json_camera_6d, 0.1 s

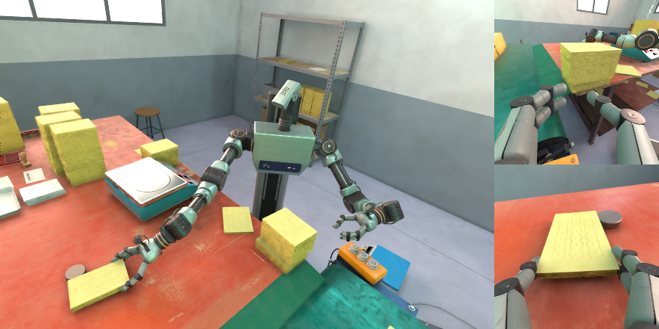R -418 363 882, -76 62 -20, -55 -46 70, 100, tips 0 -59 146, 12 59 148, -12 58 148. L 364 256 1030, -94 29 -16, -29 -50 82, 30, tips 0 24 146, 12 -23 147, -12 -23 147. Camera 1591, 9 -86 -50
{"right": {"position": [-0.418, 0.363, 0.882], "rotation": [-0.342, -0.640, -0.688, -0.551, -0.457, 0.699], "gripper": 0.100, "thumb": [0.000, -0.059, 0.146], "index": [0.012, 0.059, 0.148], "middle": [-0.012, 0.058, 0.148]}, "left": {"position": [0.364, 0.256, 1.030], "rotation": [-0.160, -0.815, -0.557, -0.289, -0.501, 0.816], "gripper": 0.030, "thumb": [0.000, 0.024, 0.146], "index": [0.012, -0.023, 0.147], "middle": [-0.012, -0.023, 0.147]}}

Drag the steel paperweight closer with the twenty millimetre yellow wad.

{"right": {"position": [-0.435, 0.352, 0.897], "rotation": [-0.365, -0.660, -0.657, -0.476, -0.475, 0.740], "gripper": 0.085, "thumb": [0.000, -0.043, 0.148], "index": [0.012, 0.046, 0.149], "middle": [-0.012, 0.048, 0.149]}, "left": {"position": [0.364, 0.256, 1.030], "rotation": [-0.159, -0.815, -0.556, -0.290, -0.500, 0.816], "gripper": 0.030, "thumb": [0.000, 0.024, 0.146], "index": [0.012, -0.022, 0.146], "middle": [-0.012, -0.023, 0.147]}}
